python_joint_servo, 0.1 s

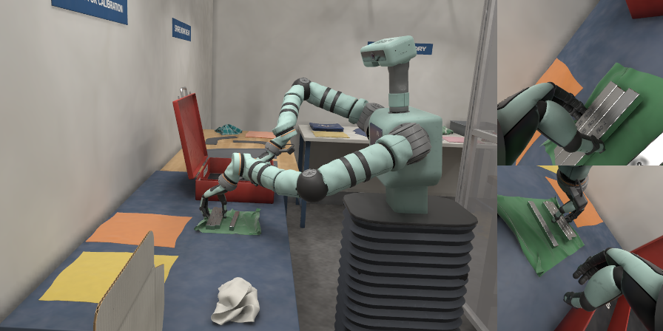R joints 112 49 -107 114 -134 60 -109, 487 -56 99, -8 -2 -100, 96 27 -8, 24, tips 13 21 104, 18 58 105, 3 58 105. L joints 67 32 -53 74 63 -80 70, 639 104 24, -3 0 -100, -100 9 3, 40, tips 14 -2 104, 17 -55 107, 3 -53 106. Torso joints 250. Base. Camera 457 1514 528, 5 -97 -23, -100 -6 4
right.servo_j([1.947, 0.847, -1.875, 1.984, -2.331, 1.044, -1.894])
right.gripper.move(0.024)
right.move_thumb(0.013, 0.021, 0.104)
right.move_index(0.018, 0.058, 0.105)
right.move_middle(0.003, 0.058, 0.105)
left.servo_j([1.164, 0.559, -0.921, 1.285, 1.092, -1.397, 1.215])
left.gripper.move(0.040)
left.move_thumb(0.014, -0.002, 0.104)
left.move_index(0.017, -0.055, 0.107)
left.move_middle(0.003, -0.053, 0.106)
torso.move(0.250)
base.move(0.000, 0.000, 0.000)

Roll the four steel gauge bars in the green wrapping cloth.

right.servo_j([1.946, 0.846, -1.875, 1.985, -2.333, 1.044, -1.893])
right.move_index(0.018, 0.057, 0.105)
right.move_middle(0.004, 0.057, 0.105)
left.servo_j([1.164, 0.575, -0.914, 1.334, 1.161, -1.501, 1.280])
left.gripper.move(0.025)
left.move_thumb(0.016, -0.045, 0.094)
left.move_index(0.017, -0.026, 0.093)
left.move_middle(0.004, -0.036, 0.098)
